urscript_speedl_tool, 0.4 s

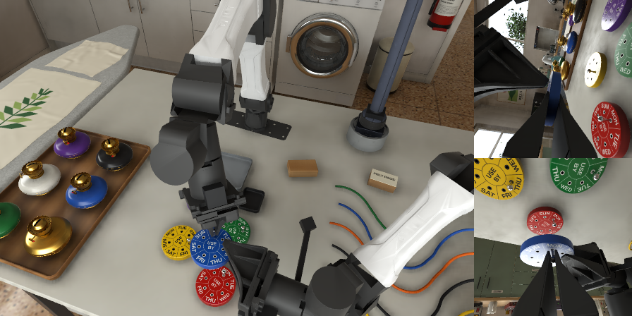R -42 489 300, 16 87 -46, 94 1 35, 6. L -13 509 279, -92 0 40, 0 100 0, 11. Camera 604, 0 72 70, 100 0 0

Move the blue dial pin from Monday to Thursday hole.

speedl(in_tool([-0.004, -0.001, -0.009, -0.02, -0.03, 0.01]), a=5) # right
rq_move(255) # right
speedl(in_tool([0.000, 0.007, 0.000, -0.04, 0.00, -0.05]), a=5) # left
rq_move(250) # left
